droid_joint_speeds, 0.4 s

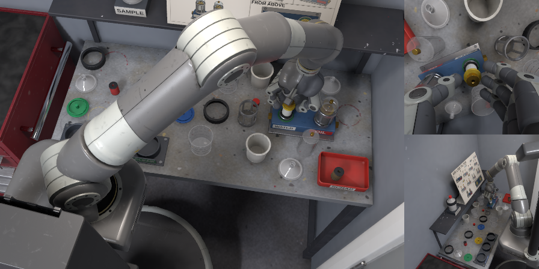R joints 56 44 17 91 -26 56 -122, 494 -409 127, 2 6 -100, 34 94 6, 35, tips 0 -30 175, 30 28 178, 0 28 178, -30 29 178. Torso joints 856. Base. Camera -183 -330 1199, 43 12 -90, 24 -97 -1

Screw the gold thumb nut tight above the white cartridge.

[-0.33, -0.12, -0.46, 0.15, 0.52, -0.27, 1.85, 0.77, 0.000, 0.000, 0.000, 0.000, 0.000, 0.000, 0.000, 0.000, 0.000, 0.000, 0.000, 0.000, 0.000, 0.000, 0.000, 0.000]
